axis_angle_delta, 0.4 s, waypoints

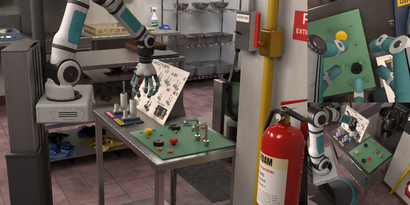R 404 271 204, -2 3 -100, 72 69 0, 62, tips 0 -39 147, 37 -12 146, 23 32 147, -23 32 146, -37 -12 147. Base. Camera 297 -1760 756, 7 96 -28, 100 -7 0

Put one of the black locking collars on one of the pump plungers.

position: 3.7 -13.7 -8.7; rotation: -0.08 -0.07 0.99 18.0; thumb: 0.0 0.0 0.0; index: 0.0 0.0 0.0; middle: 0.0 0.0 0.0; ring: 0.1 -0.1 0.0; little: 0.0 0.0 0.0
base: 0.0 0.0 0.0
